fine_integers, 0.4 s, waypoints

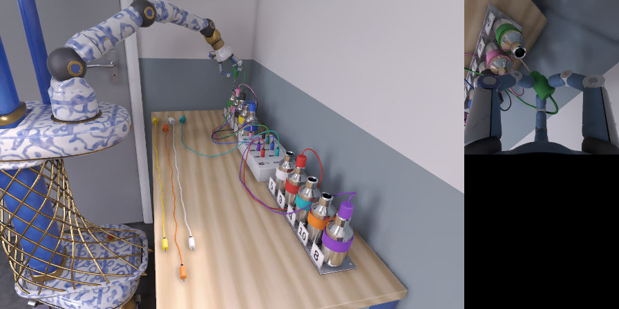R 726 360 236, 60 4 -80, 79 10 60, 26, tips 0 -21 131, 19 9 132, -18 9 132. Base. Camera 319 -1066 559, 25 85 -47, 97 -25 6
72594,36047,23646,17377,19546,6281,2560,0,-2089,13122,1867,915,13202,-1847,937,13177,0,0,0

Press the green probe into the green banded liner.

72718,36096,21414,17094,19064,7135,1165,0,-1506,12744,781,503,12605,-796,508,12652,-7,-10,-5
